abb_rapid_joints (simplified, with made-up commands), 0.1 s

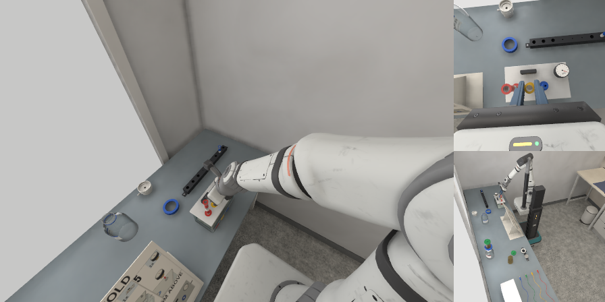R joints -63 6 138 51 16 -74, 208 398 212, 0 47 -88, 100 1 1, 19. Torso joints 523. Base. Head 33 46. Camera -8 194 755, 59 37 -72, 54 -84 0
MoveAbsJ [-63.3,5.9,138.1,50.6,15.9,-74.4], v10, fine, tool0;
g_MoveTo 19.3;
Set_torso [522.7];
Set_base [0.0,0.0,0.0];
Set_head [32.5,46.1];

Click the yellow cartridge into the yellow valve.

MoveAbsJ [-63.5,6.1,138.3,51.2,15.6,-74.9], v30, fine, tool0;
g_MoveTo 34.3;
